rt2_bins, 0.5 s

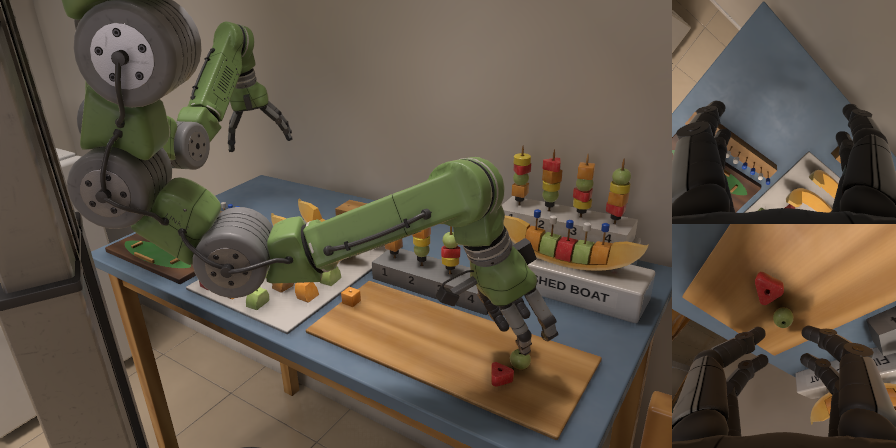R 508 -372 76, 39 -5 -92, 13 99 0, 40, tips 19 -28 147, 18 28 147, -18 28 147, -18 -28 146. L 362 478 175, 15 14 -98, 94 -31 10, 126, tips 18 74 147, 18 -74 147, -18 -74 147, -18 74 147. Base. Camera 37 -910 583, 31 85 -43, 92 -38 -8

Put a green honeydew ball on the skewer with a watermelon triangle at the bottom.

0 137 127 109 128 128 128 174 128 128 128 128 128 128 128 128 128 128 128 128 128 128 128 128 128 128 0 128 128 128 128 128 128 128 128 128 128 128 128 128 128 128
